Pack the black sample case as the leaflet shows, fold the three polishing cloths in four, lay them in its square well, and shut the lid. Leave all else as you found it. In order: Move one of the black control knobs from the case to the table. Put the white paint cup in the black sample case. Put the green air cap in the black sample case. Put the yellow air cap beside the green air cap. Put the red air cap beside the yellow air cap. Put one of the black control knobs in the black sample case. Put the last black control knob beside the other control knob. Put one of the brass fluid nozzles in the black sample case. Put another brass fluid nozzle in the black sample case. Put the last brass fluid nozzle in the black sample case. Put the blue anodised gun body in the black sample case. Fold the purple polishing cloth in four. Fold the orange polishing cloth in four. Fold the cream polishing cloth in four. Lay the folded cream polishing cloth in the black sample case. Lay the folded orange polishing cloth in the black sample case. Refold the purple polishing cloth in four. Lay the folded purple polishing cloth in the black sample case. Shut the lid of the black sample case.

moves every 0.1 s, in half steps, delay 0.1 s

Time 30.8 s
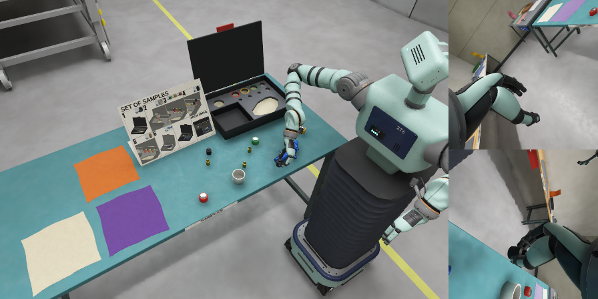C548 R559766468453588490521500402019t513522605i517553605m504555605e586717568 L624718358500600500586500552050t513492605i518429605m504429605e713679337

B527500502
B518499501
B509500501
hold
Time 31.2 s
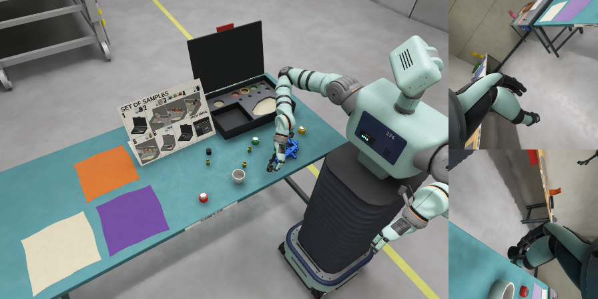C548 R549766462453588489522500402019t513522605i517553605m504555605e575717562 L615718352500600500585500552050t513492605i518429605m504429605e703679331

hold
Rt500514496i500492498m500495498
hold
hold
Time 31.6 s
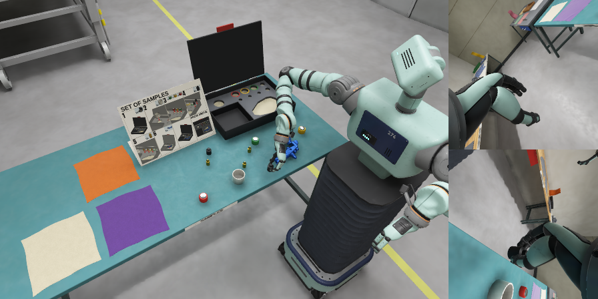C548 R550765462452587489522500402019t513523605i517553605m504555605e574717561 L616718353500600500585500552050t513492605i518429605m504429605e702679330

hold
hold
hold
hold
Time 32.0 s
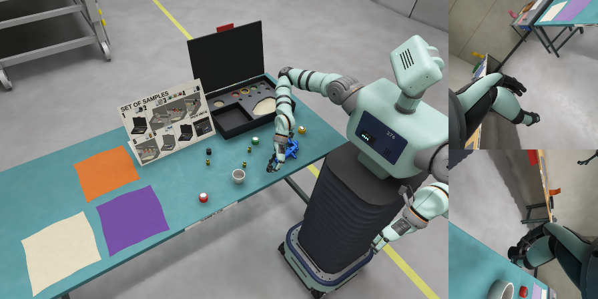C548 R549766462453588489522500402019t513523605i518553605m504555605e574717561 L615718352500600500585500552050t513492605i518429605m504429605e702679330

hold
R497504505500504500500
R495510510500510500500
R489520516500520500500
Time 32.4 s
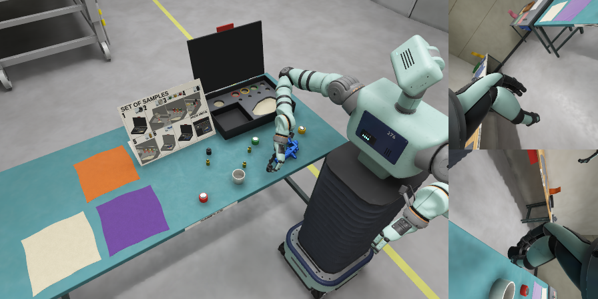C548 R549766463453588490520500402019t513523605i518553605m504555605e574718561 L616718352500600500585500552050t513492605i518429605m504429605e702679330

R483528525500526500500
R482532529501528502500
R482534529501530502500
R482536527500532500500
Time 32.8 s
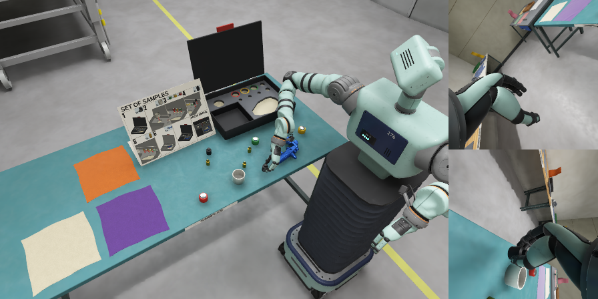C548 R545774469452587500500500400019t513523605i518553605m504555605e580724562 L616718353500600500585500552050t513492605i518429605m504429605e702679330

R483536525500530500500
R490540516501518502500
R496542508
R499532503500502500500
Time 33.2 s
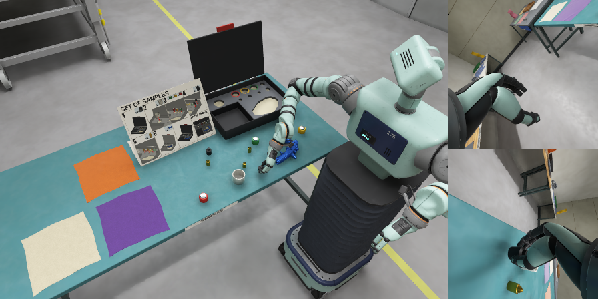C548 R542783473452587508483500402019t513523605i518553605m504555605e588734561 L616718352500600500585500552050t513492605i518429605m504429605e702679330

R501518502
R503508501
hold
hold
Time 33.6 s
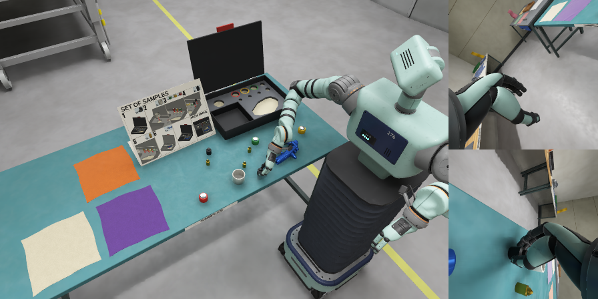C548 R541788473452588508482500402019t513523605i518553605m504555605e590736560 L616718352500600500585500552050t513492605i518429605m504429605e702679330

Rt501510497i499494498m500495498
Rt500504499i500498499m500498499
Rt500499500i500501500m500501500
Rt500499500m500502500
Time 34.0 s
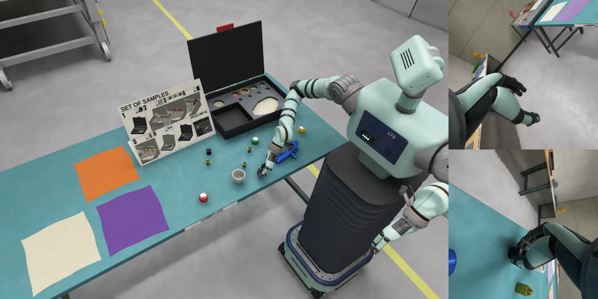C548 R542788473452588509482500402020t513522605i517553605m504555605e590736560 L616718352500600500585500552050t513492605i518429605m504429605e702679330

R502496499t500499500i500502500m500502500
Rt500498500i500503500m500503500
Rt500495500i500507500m500505500
Rt500490500i500511500m500510500
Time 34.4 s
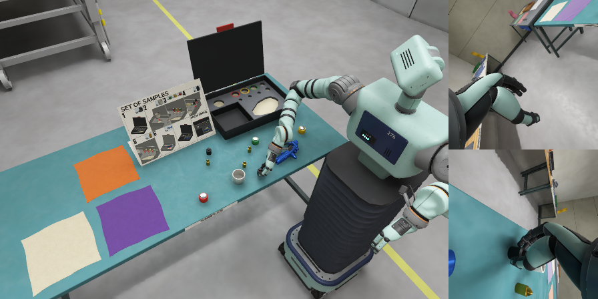C548 R542787473452588509482500402026t512520605i518557605m504559605e590736560 L616718352500600500585500552050t513492605i518429605m504429605e702679330

Rt500492500i500510500m500508500
Ri500506500
hold
hold
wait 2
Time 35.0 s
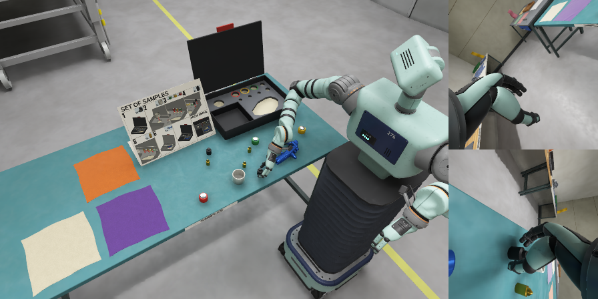C548 R541788473452588508482500402044t512511605i518568605m504568605e590736560 L616718352500600500585500552050t513492605i518429605m504429605e702679330

hold
hold
R501498502
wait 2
R500496500
hold
R501496502
R501488502
R503478501t500498500i500502500m500502500
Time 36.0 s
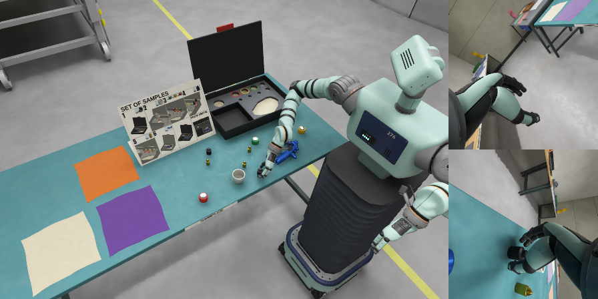C548 R541787473453588509482500402044t512511605i518568605m504568605e590736560 L616718352500600500585500552050t513492605i518429605m504429605e702679330

R502460499
R499446498
R491448497499504496500t500497500i500503500m500503500
R481460494497510491500
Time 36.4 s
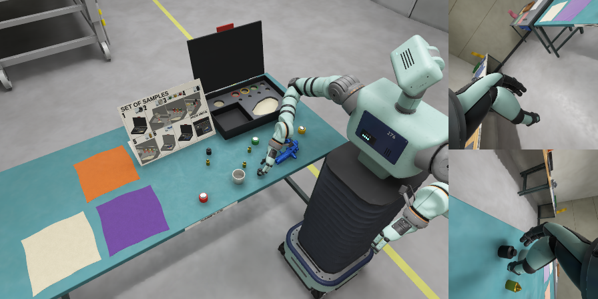C548 R541780473452588509482500402047t512510605i518569605m504569605e587732561 L616718353500600500585500552050t513492605i518429605m504429605e702679330

R470474493493514485500t500495500i500505500m500505500
R463484489492516482500t500497500i500503500m500503500
R458486489491518480500t500494500i500505500m500505500
R458486489491520480500t500496500i500503500m500503500
